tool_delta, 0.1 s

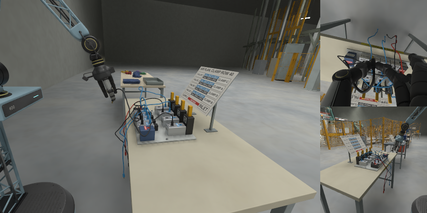R -260 230 810, 32 94 6, -39 7 92, 6, tips 0 -16 175, 30 99 175, 0 13 178, -30 106 172. Base. Camera 1309, 2 32 95, 100 -5 0

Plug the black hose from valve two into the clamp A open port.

R475506464499499499494t500530484i500500500m500453468r500503498 B500500500
